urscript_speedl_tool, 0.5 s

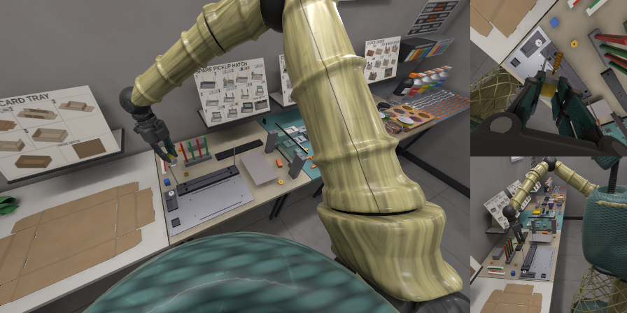R -276 479 438, 16 98 -10, 54 0 84, 23. Base. Head -11 48. Camera 760, 0 75 67, 100 0 0

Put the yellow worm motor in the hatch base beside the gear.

speedl(in_tool([0.018, -0.180, 0.162, 0.19, -0.09, 0.89]), a=5)
rq_move(227)
set_base([0.000, 0.000, 0.000])
set_head([0.00, 0.00])
